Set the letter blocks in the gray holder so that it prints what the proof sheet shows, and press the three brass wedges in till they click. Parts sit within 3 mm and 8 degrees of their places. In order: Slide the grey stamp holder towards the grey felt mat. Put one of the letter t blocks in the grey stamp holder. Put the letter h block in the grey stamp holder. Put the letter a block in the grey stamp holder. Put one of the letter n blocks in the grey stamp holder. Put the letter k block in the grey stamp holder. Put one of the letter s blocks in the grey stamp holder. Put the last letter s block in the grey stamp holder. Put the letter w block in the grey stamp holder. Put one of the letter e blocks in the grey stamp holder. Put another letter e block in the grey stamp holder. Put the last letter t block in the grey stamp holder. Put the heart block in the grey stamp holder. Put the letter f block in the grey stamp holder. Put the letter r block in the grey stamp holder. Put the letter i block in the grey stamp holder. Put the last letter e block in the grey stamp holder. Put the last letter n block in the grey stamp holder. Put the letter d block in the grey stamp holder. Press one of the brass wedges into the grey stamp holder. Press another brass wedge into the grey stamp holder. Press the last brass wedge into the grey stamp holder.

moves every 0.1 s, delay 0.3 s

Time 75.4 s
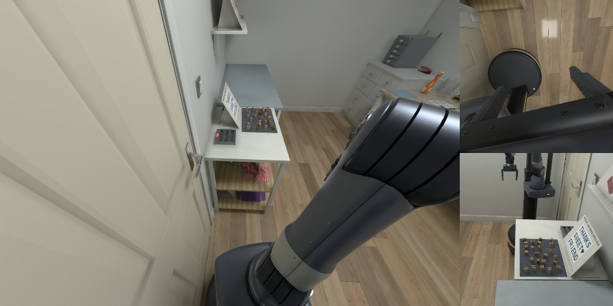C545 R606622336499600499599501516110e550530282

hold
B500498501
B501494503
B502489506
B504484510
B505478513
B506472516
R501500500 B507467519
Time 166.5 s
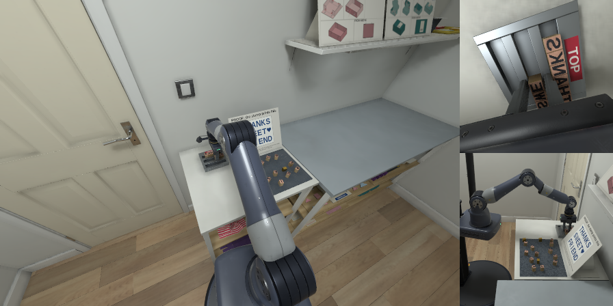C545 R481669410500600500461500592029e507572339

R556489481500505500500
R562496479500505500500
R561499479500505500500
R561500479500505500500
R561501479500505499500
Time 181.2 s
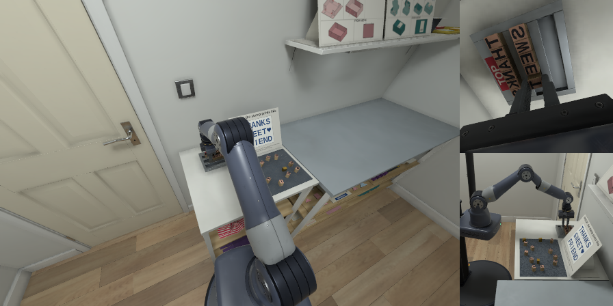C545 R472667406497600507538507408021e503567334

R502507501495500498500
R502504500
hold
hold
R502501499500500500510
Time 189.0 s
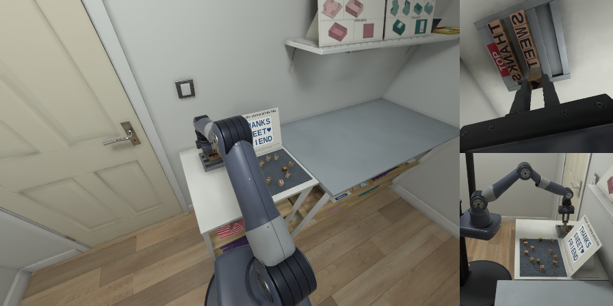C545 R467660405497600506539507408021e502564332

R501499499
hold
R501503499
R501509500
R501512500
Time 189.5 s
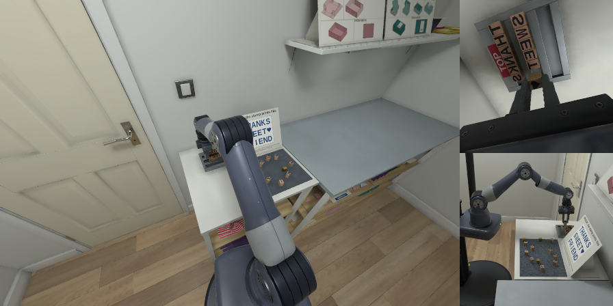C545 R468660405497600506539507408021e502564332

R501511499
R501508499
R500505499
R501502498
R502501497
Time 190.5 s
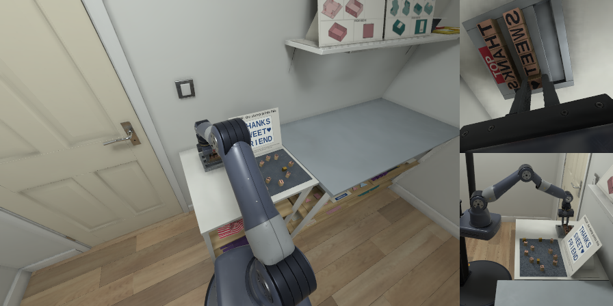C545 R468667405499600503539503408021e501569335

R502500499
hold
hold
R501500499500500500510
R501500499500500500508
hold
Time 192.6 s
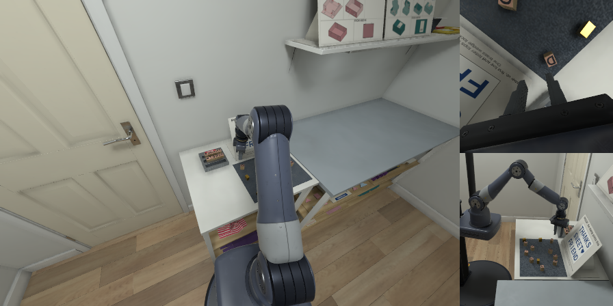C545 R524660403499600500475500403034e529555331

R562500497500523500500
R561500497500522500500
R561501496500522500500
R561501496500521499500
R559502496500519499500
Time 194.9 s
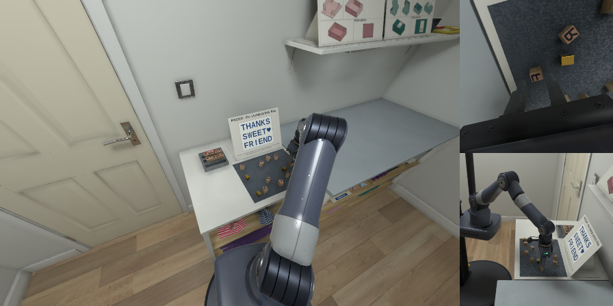C545 R591665399500600500411500454034e562563332

R499510499
R500505499500500500466
R500502499
R500500499
hold
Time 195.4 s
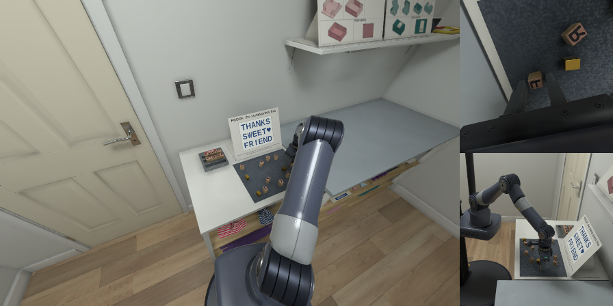C545 R591671400500600500411500454034e563566334

R500497499
R500483499
R497468499501499500500
R480464500501493500500
R460468501500485500500
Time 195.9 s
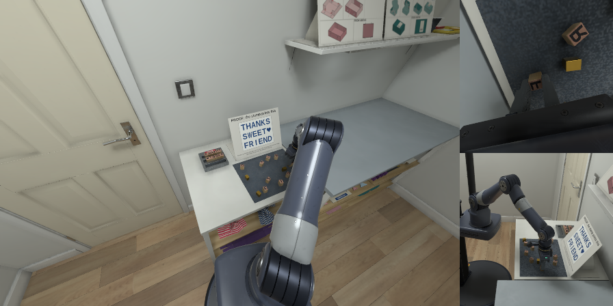C545 R591670399500600499411500454021e562565334

R444481502500478500500
R438494502501475501500
R434499503502472501500
R435500502502470500500
R434500502502468500500
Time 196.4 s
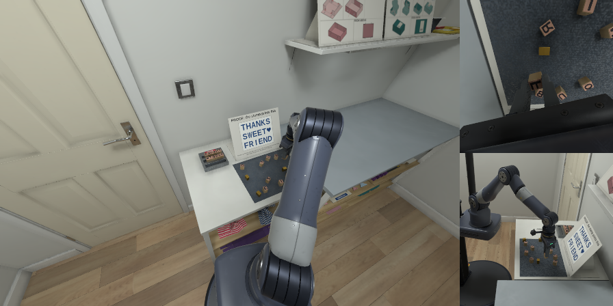C545 R568656401500600501429501430021e550555329

R436500502501469500500
R436499503502469500500
R435499503502468500500
R436500502502470500500
R436501502502471500500
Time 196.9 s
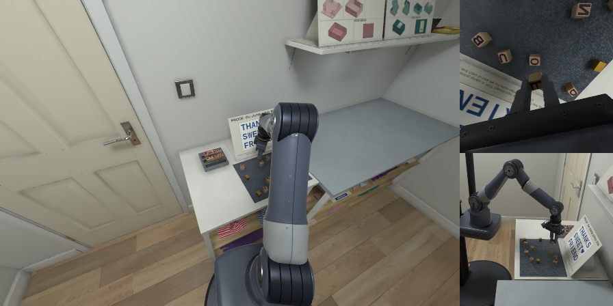C545 R533656402499600504480504402021e533552329

R440502502502475499500
R447504502501480499500
R459506501501485500500
R473507500501490501500
R487504500
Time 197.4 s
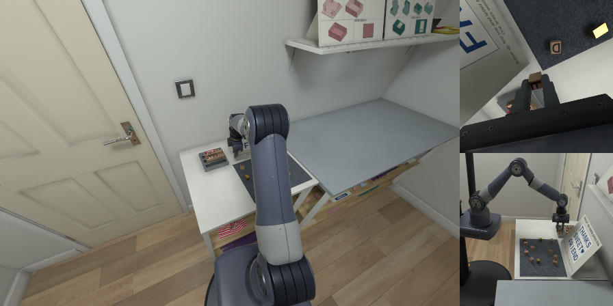C545 R503657404498600506527506404021e518556330

R496501500500499500500
hold
hold
hold
hold
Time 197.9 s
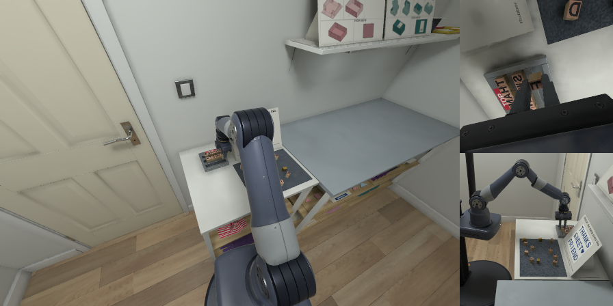C545 R492660405497600506539507408021e514558331

R502499499
R503499499
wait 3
R500505499
R500511499
R500512499
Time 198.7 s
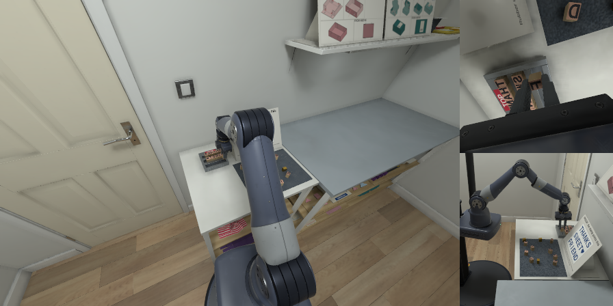C545 R493660405497600506539507408021e514558331

R501509499
R501506499
R501504499
R501502498
R501501497
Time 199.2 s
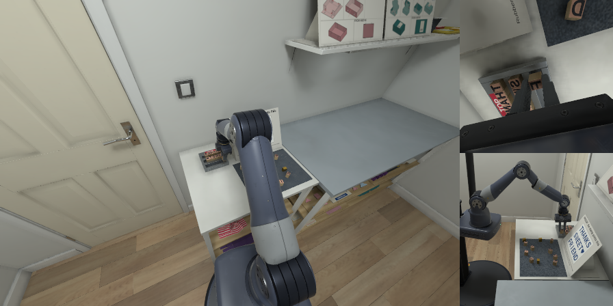C545 R493665404497600506539507408021e514560333

R502503499497500499500
R502507500493500497500
R502509501
R502506499498500499500
R502501499
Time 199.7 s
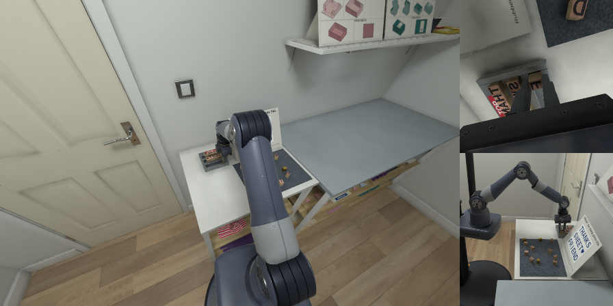C545 R493666405498600504539504408021e513563335

hold
hold
R502500499500500500510
R502500499500500500508
hold
hold
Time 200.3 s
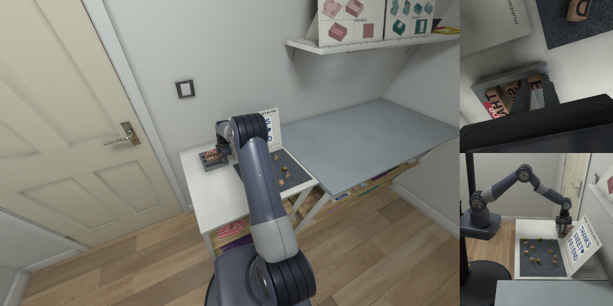C545 R493669405500600500539500408024e513564336

R500496499500500500505
R503483498500501500500
R511471496500503500500
R532474491500509500500
R553484485500515500500
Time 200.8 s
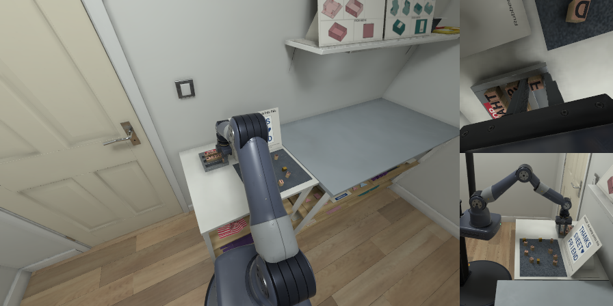C545 R494666405500600500538500408029e514563335

R563494482500518500500
R565499481500521500500
R565501481500522500500
R564501482500522500500
R564501482499523500500
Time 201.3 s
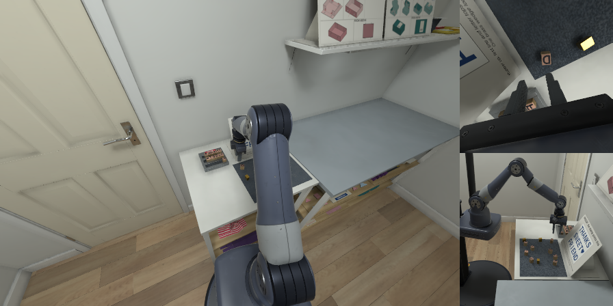C545 R520659397500600500511500401034e527552328

R564501481499524499500
R565501481500524499500
R563501482500522500500
R559503483500520500500
R552506484500518499500
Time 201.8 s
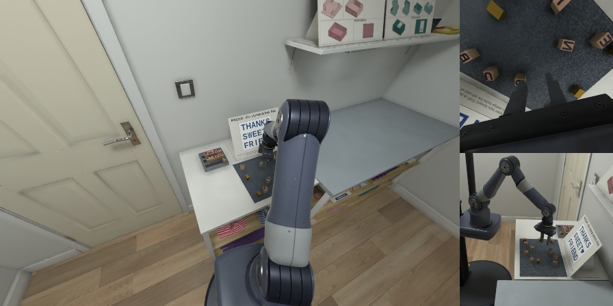C545 R555660387500600500467500405034e544548323

R539507487500513499500
R528508491500509499500
R515505496
hold
hold
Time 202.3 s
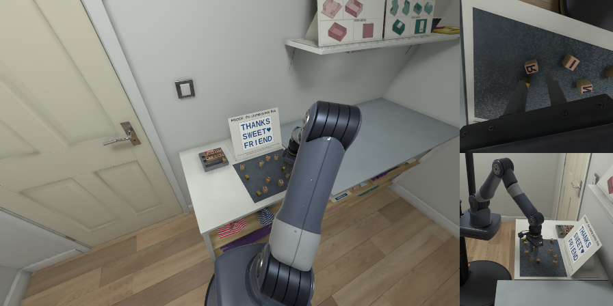C545 R580663380500600500441500419034e556549321

hold
hold
hold
R498500500
hold
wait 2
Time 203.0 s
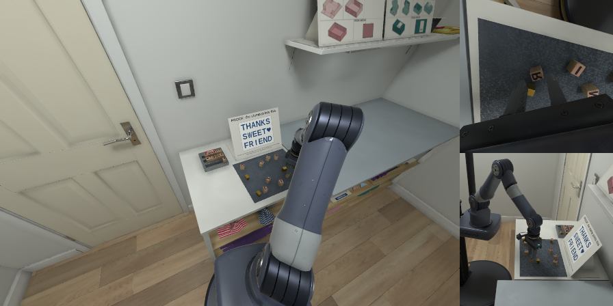C545 R581664380500600500441500419034e556549321

R500506499
R500513499500499500500
R500515499
R500513499
R500510499
R500506500500500500466
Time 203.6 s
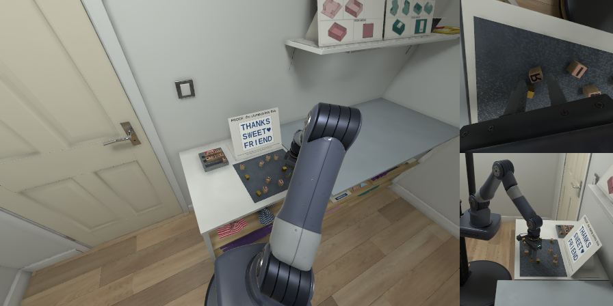C545 R581668380500600500441500419034e557551323

hold
hold
hold
R500497499
R500483499
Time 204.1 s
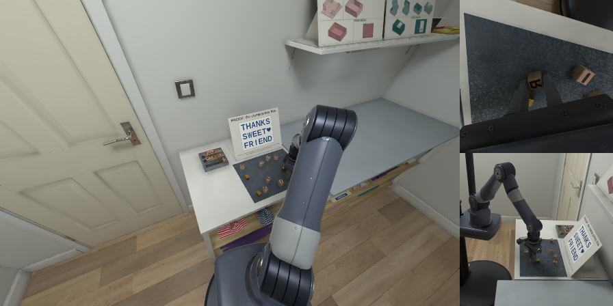C545 R581672380500600500441500419021e558553325

R497469500500499500500
R481464504501494500500
R463469508501489501500
R448481511501484501500
R441494513501481500500
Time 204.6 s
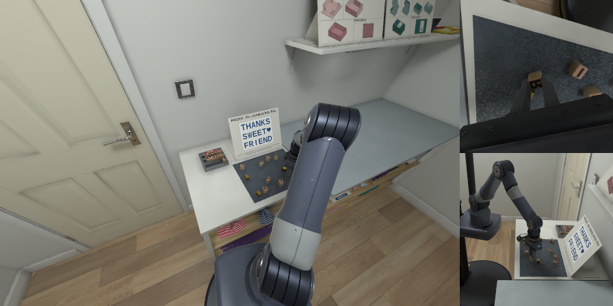C545 R579663380500600500443500418021e554548320

R439499515501479500500
R438500515501479501500
R438500514502479501500
R438500514502478501500
R438500514502479500500
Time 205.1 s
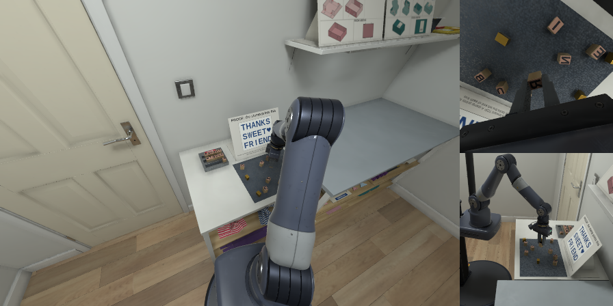C545 R550656387500600502473502404021e539546321

R438500515502480500500
R439500514502481500500
R440501513502482501500
R443502513502483501500
R452504511501487500500
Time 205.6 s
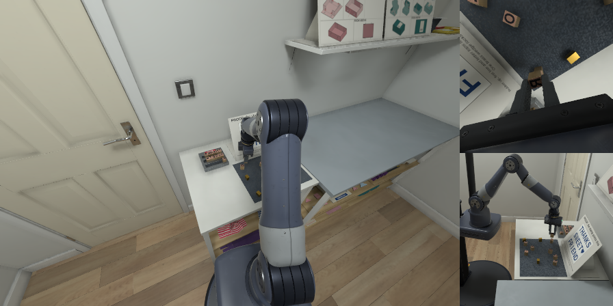C545 R516657396499600504512505401021e524550325

R462506508501490500500
R475507505501494500500
R487504503
hold
hold
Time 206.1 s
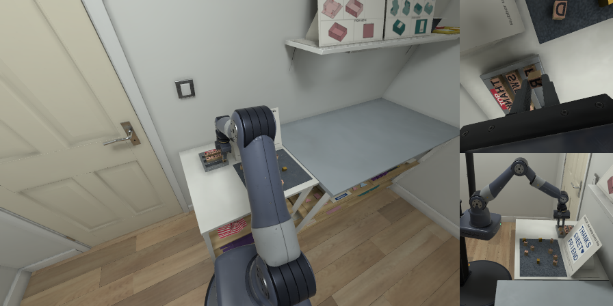C545 R490659402498600506537506407021e512557330

hold
hold
R501500499500499500500
R501503499
R502508500
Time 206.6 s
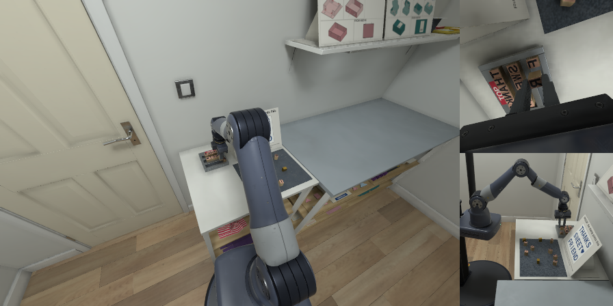C545 R488660402497600506538507408021e512557330

R502511500
R502511499
R501508499
R501505499
R501503499
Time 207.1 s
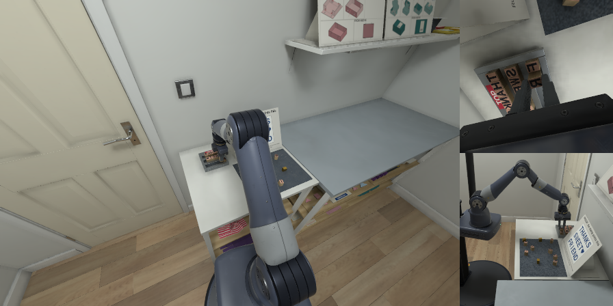C545 R488665403497600506539507408021e512559331

R501501497
R501502498499500500500
R502505500495500498500
R502507501493500497500
R502506500
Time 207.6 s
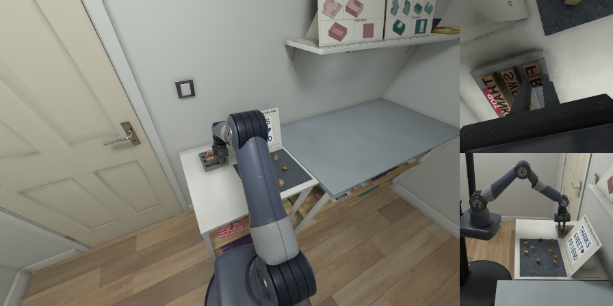C545 R488667403497600506539507408021e511560332

R502503499
hold
hold
R502503499500500500510
R502503499500500500508
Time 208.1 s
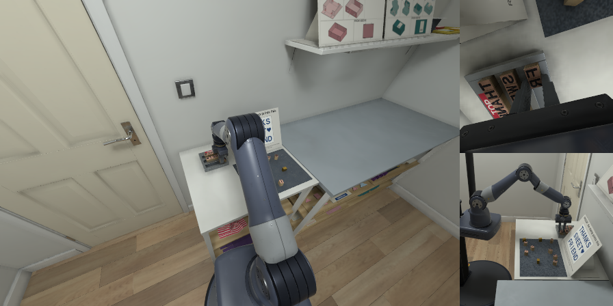C545 R488668403500600500539500408021e511564335

hold
R500499500
R501490499500500500505
R504476497
R518471491
R538479482501502500500
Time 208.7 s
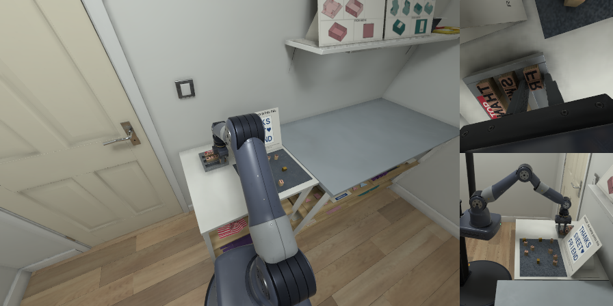C545 R489669403500600500539500408029e511564335

R553489476
R557496474500502500500
R559500473
R559501472499501500500
R558501472499502499500
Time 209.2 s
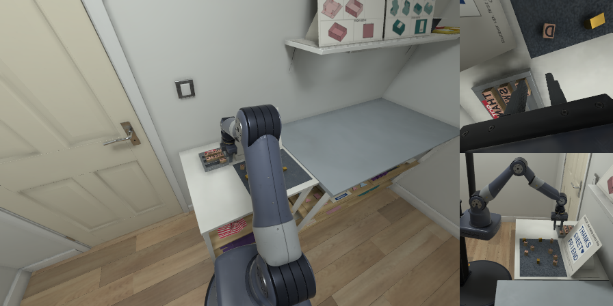C545 R506659395500600501537501407034e522551326

R559501472500503499500
R560501472500504499500
R560501472500505500500
R556502473500506500500
R551504476499507499500
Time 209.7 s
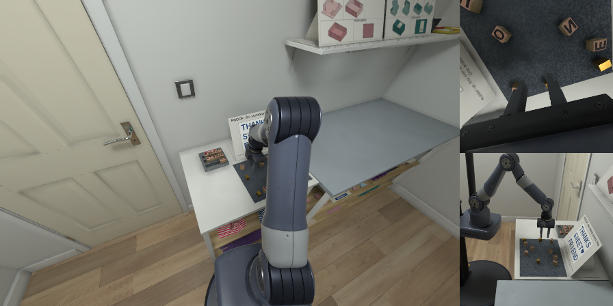C545 R538660380500600501533501406034e537543317

R543506480499506499500
R531508486500505499500
R518507491500504499500
hold
R501500500
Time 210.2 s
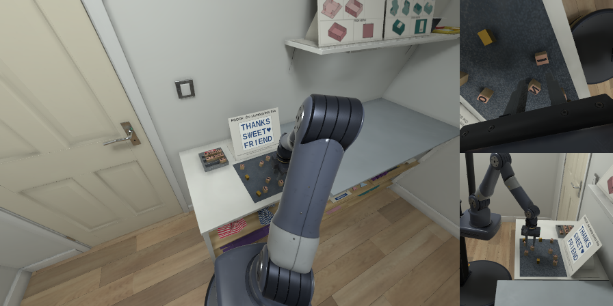C545 R564662367499600500522500403034e548541313

R500500500
hold
R500503499
R500510499
R500514499
